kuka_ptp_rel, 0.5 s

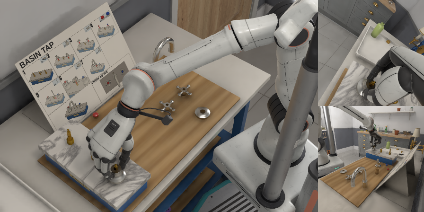R joints -62 6 112 25 44 -73, 225 530 130, -1 -1 -100, -17 99 -1, 11, tips 20 43 177, 24 87 178, 9 64 99, -14 59 88, -31 58 79. Torso joints 412. Camera -523 920 1352, 54 -39 -75, -58 -82 1

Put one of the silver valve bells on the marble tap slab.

GRIP(17.8)
SET_thumb({thumb_x -9.9, thumb_y -21.6, thumb_z 4.8})
SET_index({index_x 1.6, index_y 20.9, index_z 4.8})
